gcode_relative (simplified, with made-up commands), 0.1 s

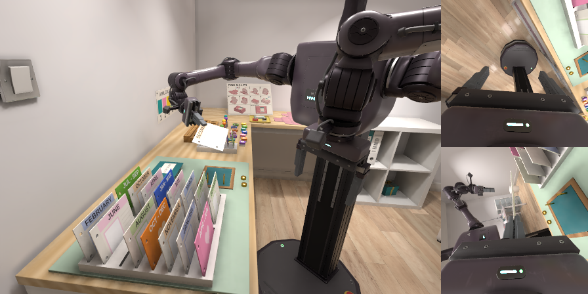R 362 -343 231, 2 94 -34, 0 -34 -94, 1. L 397 161 222, -15 -10 -98, -1 -99 10, 110. Base. Camera 839 348 465, -59 -72 -36, -78 63 3

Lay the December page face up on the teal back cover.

T1 G91 G1 X-12.3 Y-4.9 Z-18.5 A1.2 B1.5 C-0.1 S0.0
